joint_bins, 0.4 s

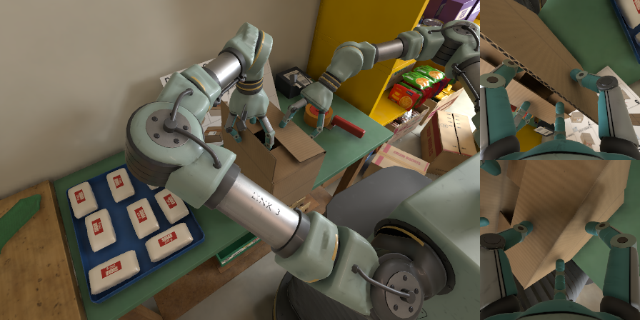R joints 104 33 -103 105 -72 51 -46, 476 21 182, -2 68 -74, 3 -74 -68, 90, tips 0 -55 146, 45 26 147, -45 26 147. L joints 124 37 -109 103 -97 106 106, 467 184 244, -1 0 -100, 20 98 0, 84, tips 0 27 148, 54 -31 147, -52 -30 146. Torso joints 273. Base. Camera 55 432 733, 55 -30 -78, -49 -87 -2

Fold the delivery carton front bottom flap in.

128 128 127 128 129 127 128 165 128 128 128 127 128 128 128 128 128 139 135 136 149 133 136 166 103 128 128 128 119 134 128 137 134 128 128 128 128 128
